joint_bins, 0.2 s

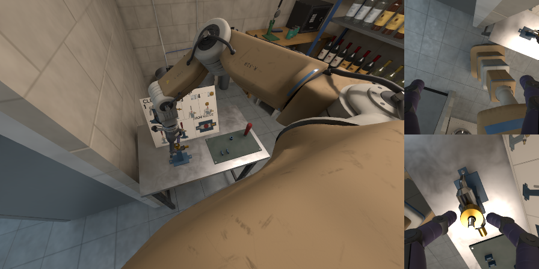R joints 94 8 -132 82 -49 10 -146, 413 -173 161, 0 0 -100, 66 -75 0, 40, tips 0 -28 146, 0 28 146. L joints 160 3 -146 78 -74 76 -132, 373 223 614, 0 0 -100, 0 -100 0, 126, tips 0 75 146, 0 -74 147. Torso joints 725. Base. Head -40 54. Camera 72 -47 735, 44 -38 -81, -65 -76 0

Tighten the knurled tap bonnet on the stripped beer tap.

128 128 127 129 129 127 123 81 128 128 128 128 128 128 128 128 128 128 128 128 128 255 128 128 128 128 128 128 128 128 128 128 128 128
